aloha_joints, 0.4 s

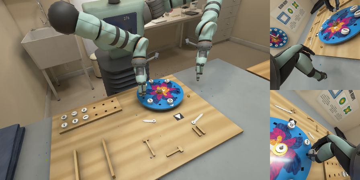R joints 113 34 -105 115 97 -101 170, 460 -46 74, 0 0 -100, 87 -49 0, 16, tips 13 25 104, 18 53 105, 3 54 105. L joints 104 85 -113 121 78 -28 36, 480 239 78, 0 0 -100, -77 64 0, 48, tips 13 2 103, 12 -80 105, 5 -37 62. Torso joints 200. Base. Camera 915 -239 480, -74 25 -62, 40 91 -10
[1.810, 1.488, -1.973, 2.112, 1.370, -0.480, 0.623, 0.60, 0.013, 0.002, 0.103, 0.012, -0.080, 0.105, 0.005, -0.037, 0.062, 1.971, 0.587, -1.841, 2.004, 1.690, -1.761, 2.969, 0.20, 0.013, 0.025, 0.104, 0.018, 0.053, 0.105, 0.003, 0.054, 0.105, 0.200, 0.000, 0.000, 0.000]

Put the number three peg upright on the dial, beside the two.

[1.810, 1.489, -1.973, 2.111, 1.372, -0.478, 0.619, 0.59, 0.013, 0.002, 0.104, 0.013, -0.080, 0.105, 0.005, -0.036, 0.062, 1.949, 0.560, -1.856, 1.982, 1.670, -1.755, 2.994, 0.01, 0.013, 0.035, 0.101, 0.017, 0.048, 0.103, 0.003, 0.049, 0.103, 0.200, 0.000, 0.000, 0.000]
